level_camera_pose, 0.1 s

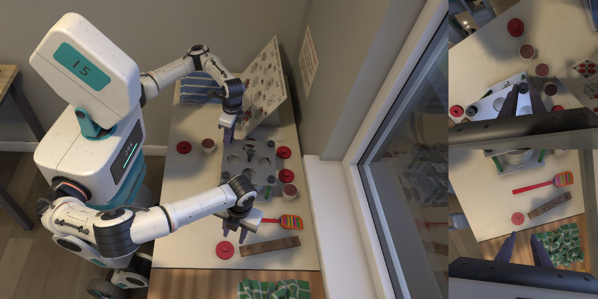R 77 979 446, 0 100 0, 91 0 -42, 40. L 66 1019 859, 0 100 0, 37 0 93, 27. Base. Camera 1172, 4 78 62, 100 -5 0
R519745361500600500591500458040 L517755465500600500537500593027 B500500500

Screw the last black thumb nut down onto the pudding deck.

L516755465500600500558500581042
